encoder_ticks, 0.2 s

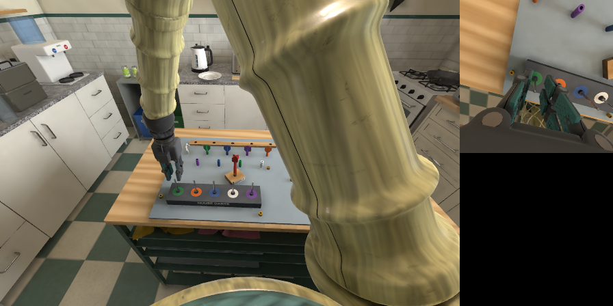R joints 149 -12 15 114 5 -33 39, 643 -25 128, -1 0 -100, -41 -91 0, 25. Torso joints 679. Base. Head -23 41. Camera 128 -33 636, 70 -29 -66, -38 -92 0
3742,1909,2215,3344,2100,1669,2496,25,679,0,0,2048,1792,2515

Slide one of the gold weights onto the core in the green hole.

3755,1904,2223,3329,2104,1642,2502,29,679,0,0,2048,1792,2515
